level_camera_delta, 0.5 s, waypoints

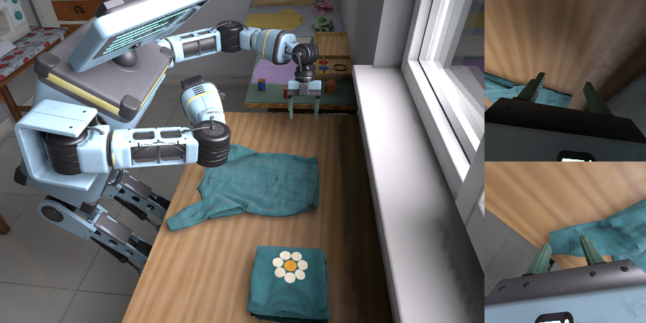R -167 764 1100, 10 99 11, 72 0 -69, 56. L 170 713 1121, -4 94 -34, 98 -2 -18, 75. Base. Camera 798, -4 63 78, 100 6 0

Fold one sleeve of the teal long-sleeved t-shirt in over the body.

R500505500500500500484 B500500500
